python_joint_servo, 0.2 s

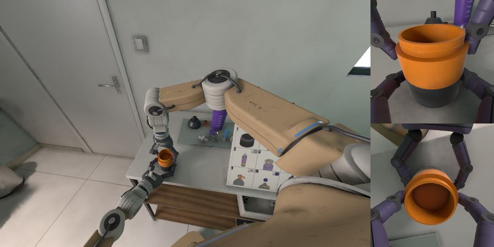R joints 98 10 -112 73 -72 12 119, 452 -163 72, 0 0 -100, 83 56 0, 74, tips 0 -48 146, 0 43 146. L joints 25 -6 -53 61 -9 -3 105, 451 -163 24, 52 -82 -24, -84 -54 0, 73, tips 0 47 146, 0 -43 147. Torso joints 515. Base. Head -33 39. Camera 93 -47 576, 65 -42 -63, -54 -84 0
right.servo_j([1.707, 0.178, -1.954, 1.272, -1.255, 0.216, 2.082])
right.gripper.move(0.074)
right.move_thumb(0.000, -0.048, 0.146)
right.move_index(0.000, 0.043, 0.146)
left.servo_j([0.442, -0.099, -0.927, 1.072, -0.164, -0.045, 1.825])
left.gripper.move(0.073)
left.move_thumb(0.000, 0.047, 0.146)
left.move_index(0.000, -0.043, 0.147)
torso.move(0.515)
base.move(0.000, 0.000, 0.000)
head.move(-0.568, 0.679)

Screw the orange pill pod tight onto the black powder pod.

right.servo_j([1.712, 0.181, -1.959, 1.276, -1.252, 0.222, 2.301])
right.gripper.move(0.059)
right.move_thumb(0.000, -0.021, 0.142)
right.move_index(0.000, 0.007, 0.138)
left.servo_j([0.437, -0.100, -0.927, 1.079, -0.156, -0.053, 1.823])
left.gripper.move(0.057)
left.move_thumb(0.000, 0.024, 0.143)
left.move_index(0.000, -0.007, 0.139)
